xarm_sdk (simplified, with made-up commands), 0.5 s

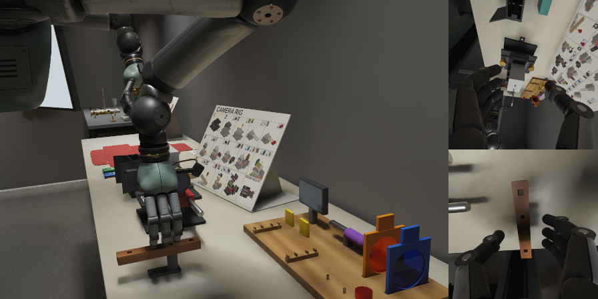R 296 -127 79, 0 1 -100, -17 -99 -1, 61, tips 0 -40 145, 23 39 147, 0 39 147, -23 39 147. L 452 348 273, 0 -48 -88, 100 0 0, 70, tips 0 45 145, 23 -43 146, 0 -43 147, -23 -43 147. Base. Camera 28 -872 406, 48 85 -21, 86 -50 -5
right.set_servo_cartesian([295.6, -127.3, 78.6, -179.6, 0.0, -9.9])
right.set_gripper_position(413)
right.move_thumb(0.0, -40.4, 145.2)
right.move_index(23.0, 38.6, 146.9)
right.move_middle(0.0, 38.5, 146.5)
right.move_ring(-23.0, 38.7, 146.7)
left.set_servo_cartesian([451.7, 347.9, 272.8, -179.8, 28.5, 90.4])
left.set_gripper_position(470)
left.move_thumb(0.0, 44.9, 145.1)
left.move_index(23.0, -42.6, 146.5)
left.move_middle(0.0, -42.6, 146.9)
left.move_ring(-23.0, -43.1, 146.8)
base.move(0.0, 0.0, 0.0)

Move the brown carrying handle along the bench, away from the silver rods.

right.set_servo_cartesian([293.7, -127.3, 50.0, -179.5, 0.0, -9.9])
right.set_gripper_position(138)
right.move_thumb(0.0, -18.0, 145.3)
right.move_index(23.0, 16.4, 147.0)
right.move_middle(0.0, 17.0, 146.6)
right.move_ring(-23.0, 16.5, 146.8)
left.set_servo_cartesian([451.6, 347.8, 272.9, -179.7, 28.4, 90.4])
left.set_gripper_position(472)
left.move_thumb(0.0, 44.6, 145.1)
left.move_index(23.0, -43.4, 146.5)
left.move_middle(0.0, -43.7, 146.8)
left.move_ring(-23.0, -42.7, 146.8)
